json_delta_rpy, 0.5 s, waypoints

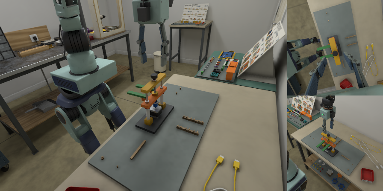R 442 -4 281, 1 1 -100, 100 -1 1, 68. Base. Camera 714 -480 475, -48 70 -53, 85 53 -7

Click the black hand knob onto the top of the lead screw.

{"arm": {"position": {"x": -0.1, "y": 0.2, "z": 15.2}, "rotation": {"roll": 0.0, "pitch": 0.3, "yaw": 0.0}, "grip": 0.58}, "base": {"forward": -0.1, "left": -0.1, "turn_left": 0.0}}
